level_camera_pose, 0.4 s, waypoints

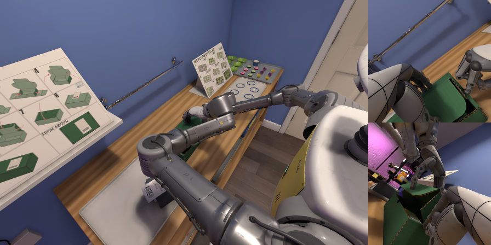R 63 680 709, -63 67 -40, -57 -74 -35, 0, tips 22 47 87, 19 48 133, 7 47 80, -11 43 72. L 27 620 632, -12 99 7, 80 14 -58, 63, tips 13 -15 134, 25 -93 135, 6 -94 135, -11 -91 131. Base. Camera 762, -4 69 72, 100 5 0
R516670427437567460443426465000t500500500i500500500m500500500r500500500 L507655408488599507580514442063t500500500i500500500m500500500r500500500 B500500500

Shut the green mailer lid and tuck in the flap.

R515671427438567460443426465000t500501500i499498499 L506656408481597513579523443044t500494500i500505500m500503500r500503500
